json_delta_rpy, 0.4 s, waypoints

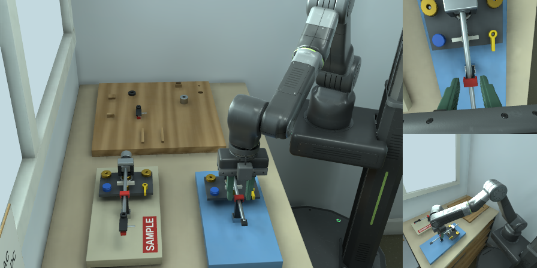R 267 590 111, 0 0 -100, -95 -31 0, 33. Base. Camera 162 1512 888, 18 -81 -55, -97 -24 4

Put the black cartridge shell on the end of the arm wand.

{"arm": {"position": {"x": 37.7, "y": -39.1, "z": 32.1}, "rotation": {"roll": 0.0, "pitch": 0.0, "yaw": 16.8}, "grip": 0.27}, "base": {"forward": -0.1, "left": 0.0, "turn_left": 0.0}}
